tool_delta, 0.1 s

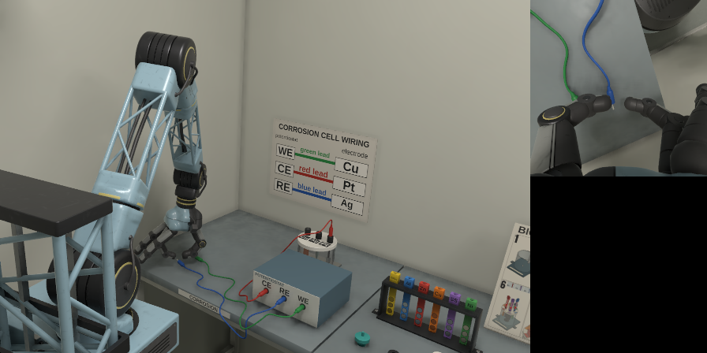R -236 763 1446, -12 99 -6, -90 -13 -41, 19, tips 0 -23 158, 30 124 157, 0 19 159, -30 123 158. Base. Camera 1597, 2 31 95, 100 -5 0

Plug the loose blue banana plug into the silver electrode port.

R497494503501498506501t500500500i500501499m500502501r500501499 B500500500
